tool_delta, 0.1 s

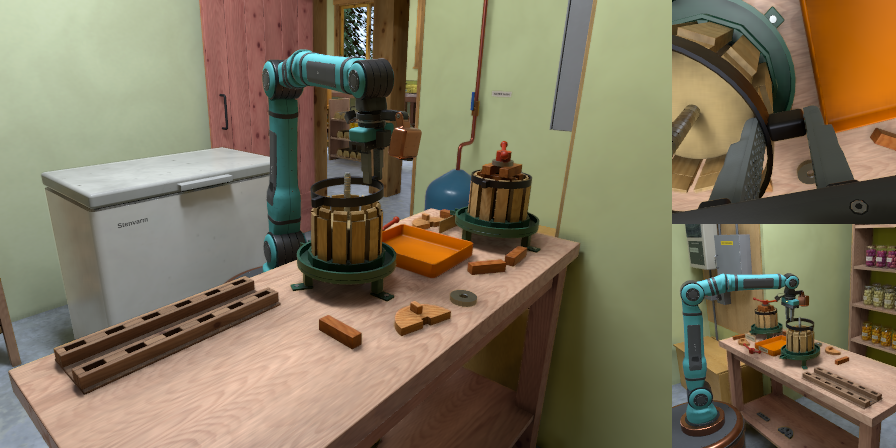R 89 254 1107, 5 100 5, 68 -7 73, 30. Base. Camera 500, 0 32 95, 100 0 0

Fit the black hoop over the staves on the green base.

R500500509501500500471
